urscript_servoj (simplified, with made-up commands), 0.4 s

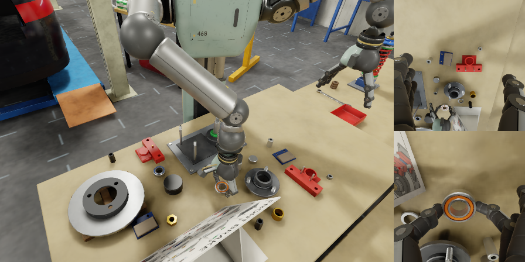R joints 97 5 -129 85 -53 10 -30, 526 -34 38, -1 -1 -100, -93 -36 1, 43, tips 0 -32 144, 23 86 141, 0 29 146, -23 86 141. L joints 154 59 -144 125 -80 26 -13, 414 361 316, 0 2 -100, 91 41 0, 126, tips 0 76 145, 23 -74 147, 0 -74 147, -23 -74 147. Torso joints 797. Base. Camera 968 -192 707, -73 11 -67, 14 99 1
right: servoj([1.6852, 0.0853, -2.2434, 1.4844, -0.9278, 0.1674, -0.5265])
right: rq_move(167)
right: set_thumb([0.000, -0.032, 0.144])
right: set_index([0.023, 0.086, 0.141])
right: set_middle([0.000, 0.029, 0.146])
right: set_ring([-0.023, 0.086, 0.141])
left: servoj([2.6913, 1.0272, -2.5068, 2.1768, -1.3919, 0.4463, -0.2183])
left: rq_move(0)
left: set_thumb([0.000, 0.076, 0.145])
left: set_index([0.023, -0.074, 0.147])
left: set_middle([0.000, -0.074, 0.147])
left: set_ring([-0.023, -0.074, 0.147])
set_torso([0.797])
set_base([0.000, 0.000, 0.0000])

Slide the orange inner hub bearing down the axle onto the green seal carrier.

right: servoj([1.8469, 0.1363, -2.1833, 1.6943, -0.9827, 0.2051, -0.4902])
right: rq_move(197)
right: set_thumb([0.000, -0.003, 0.134])
right: set_index([0.023, 0.079, 0.145])
right: set_middle([0.000, -0.011, 0.128])
right: set_ring([-0.023, 0.079, 0.145])
left: servoj([2.6917, 1.0292, -2.5075, 2.1786, -1.3919, 0.4445, -0.2178])
set_base([0.000, 0.000, 0.0003])
